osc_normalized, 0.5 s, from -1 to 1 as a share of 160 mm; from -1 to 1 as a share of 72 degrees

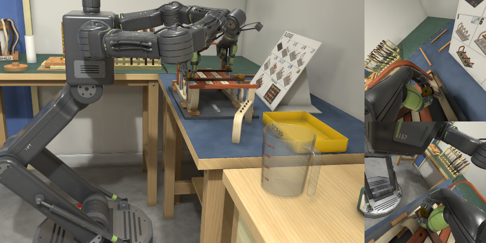R 375 -116 973, 0 0 -100, -46 89 0, 20, tips 15 30 124, 24 65 125, 6 64 125, -10 43 56, -22 42 51. L 575 50 973, 1 0 -100, -4 -100 0, 19, tips 15 -29 124, 24 -63 125, 6 -64 126, -10 -43 56, -22 -41 51. Base. Camera 108 -1483 1264, 17 93 -33, 99 -17 4

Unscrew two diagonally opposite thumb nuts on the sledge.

[-0.002, 0.004, -0.003, -0.002, -0.002, -0.346, 0.36, 0.007, -0.102, 0.021, 0.007, 0.075, 0.014, 0.000, 0.059, 0.008, 0.000, -0.011, 0.000, 0.000, 0.000, 0.000, -0.007, 0.003, 0.001, 0.001, 0.003, -0.347, 0.29, 0.001, 0.122, 0.019, 0.003, -0.091, 0.008, 0.001, -0.102, 0.020, 0.001, 0.008, 0.027, -0.004, -0.005, 0.007, 0.000, 0.000, 0.000]
